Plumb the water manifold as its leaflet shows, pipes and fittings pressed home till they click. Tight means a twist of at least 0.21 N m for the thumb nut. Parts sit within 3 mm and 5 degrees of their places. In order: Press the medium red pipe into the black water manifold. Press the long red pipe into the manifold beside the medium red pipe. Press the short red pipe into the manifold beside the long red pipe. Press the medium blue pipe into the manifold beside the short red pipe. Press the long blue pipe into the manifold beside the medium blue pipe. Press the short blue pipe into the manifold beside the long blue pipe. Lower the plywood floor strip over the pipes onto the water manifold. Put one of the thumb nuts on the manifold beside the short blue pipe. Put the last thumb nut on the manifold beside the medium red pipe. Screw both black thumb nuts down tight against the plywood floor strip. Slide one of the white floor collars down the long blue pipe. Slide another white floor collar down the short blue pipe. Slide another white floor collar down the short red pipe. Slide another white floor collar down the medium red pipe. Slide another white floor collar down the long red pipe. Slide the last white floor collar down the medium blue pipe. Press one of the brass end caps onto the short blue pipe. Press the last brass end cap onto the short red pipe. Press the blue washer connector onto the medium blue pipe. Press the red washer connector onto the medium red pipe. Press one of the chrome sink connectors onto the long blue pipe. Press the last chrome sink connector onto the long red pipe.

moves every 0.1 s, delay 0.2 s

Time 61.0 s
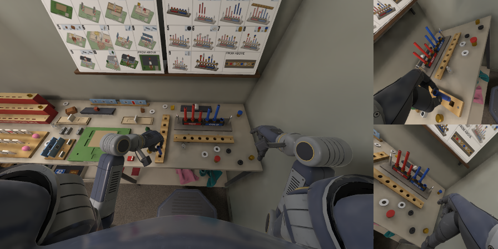C556 R570617304500600500504500600072t515488623i515606624m506543574r490540567l478539560e576629234 L469641312501600500435500424002t515465624i516440625m507456564r490459557l478459552e434630231

L548491514500503500500
L548493515500503500500m500499499r499498499l500499500
L548493515500503500500
L548494516501503500500e542493519
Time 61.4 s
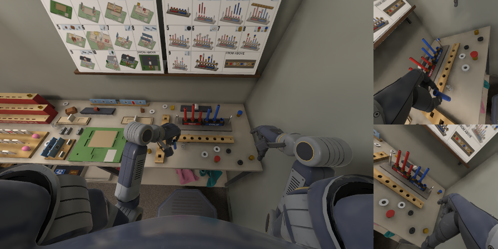C556 R570618304500600500504500600072t515488623i515606624m506543574r490540567l478539560e576629234 L490637318500600499432500427003t515465624i516440625m507455563r490458556l478459551e452633244

L547495518501503500500
L547495519500503500500
L545494521501502500500
L544495522501502499500
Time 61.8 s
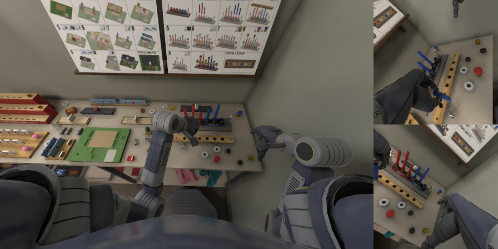C556 R570618303500600500504500600072t515488623i515606624m506543574r490540567l478539560e575629234 L511635326500600499428499430003t515465624i516440625m507455562r490457556l478458551e471629253

L544495523501503499500
L543495525501503499500
L541495527501503499500
L539495530501502499500
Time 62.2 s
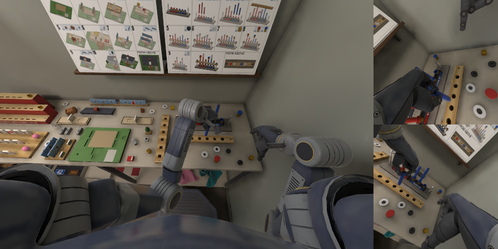C556 R570618303500600500504500600072t515488623i515606624m506543574r490540567l478539560e575629234 L532633337500600499425499434003t515465624i516440625m507455562r490457556l478458551e484621262

L537496533501502499500e524471526
L533497537500503499500
L528498538501503499500
L519504536501502499500
